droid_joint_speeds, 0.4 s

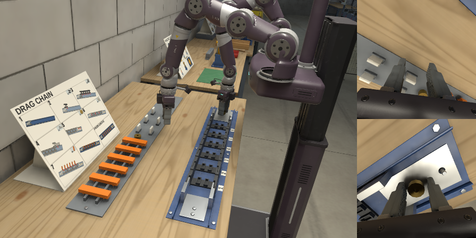R joints -7 33 71 93 0 -18 -153, 246 -168 28, 1 0 -100, -35 -94 0, 41. L joints -7 70 -7 103 0 14 30, 466 137 81, 0 0 -100, -38 92 0, 42. Torso joints 856. Base. Camera 160 1268 656, 20 -88 -44, -97 -25 7

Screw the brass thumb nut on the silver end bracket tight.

[-0.01, 0.01, 0.00, -0.01, 0.00, 0.00, 0.00, 0.93, 0.00, 0.00, 0.00, 0.00, 0.00, 0.00, 0.00, 0.56, 0.000, 0.000, 0.000, 0.000]
